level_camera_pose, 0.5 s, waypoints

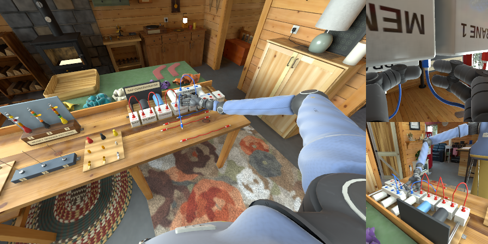R -11 653 908, -81 19 56, -58 -10 -80, 19, tips 0 -22 159, 15 20 160, -15 20 160. Base. Head -16 46. Camera 760, 0 72 70, 100 0 0
R497663477419519556442490420019t500500500i500500500m500500500 B500500500 E500500

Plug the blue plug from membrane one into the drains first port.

R504662462430535562430482431024t500497499i500503500m500503500
